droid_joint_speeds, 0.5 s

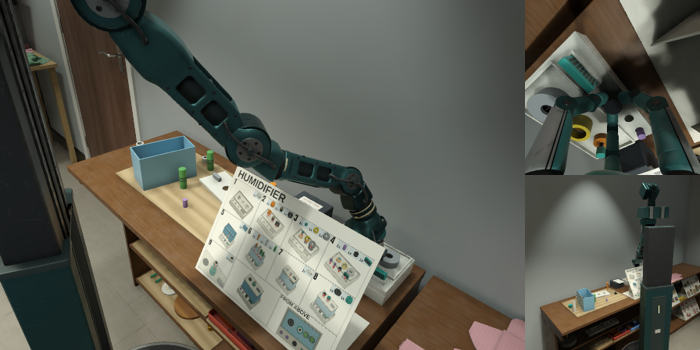R joints 10 33 38 -31 -41 -128, 568 -117 63, -1 2 -100, -73 68 2, 21, tips 0 -16 150, 16 9 151, -19 11 151. Torso joints 826. Base. Camera 45 -673 752, 34 78 -52, 93 -37 5

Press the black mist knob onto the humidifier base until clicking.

[0.00, -0.19, 0.51, 0.20, -0.26, -0.26, 0.96, 0.000, 0.000, 0.000, 0.000, 0.000, 0.000, 0.000, 0.000, 0.000, 0.000, 0.000, 0.000, 0.000]
